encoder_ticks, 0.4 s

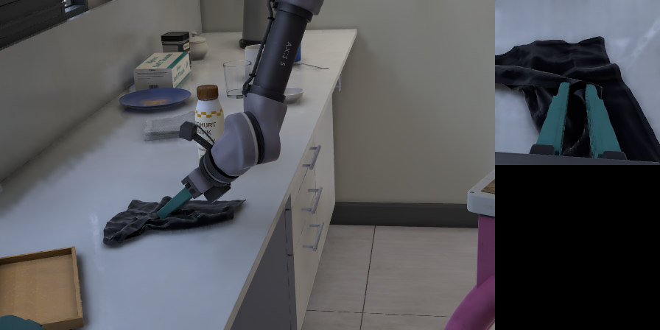R joints -1 66 27 103 45 -53 156, 912 120 840, 77 5 -64, 9 -100 2, 20. Camera -44 1128 1394, 57 -75 -33, -81 -59 -6
2033,2803,2351,3216,2563,1440,3820,20

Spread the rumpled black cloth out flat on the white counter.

2034,2803,2351,3218,2562,1441,3819,10
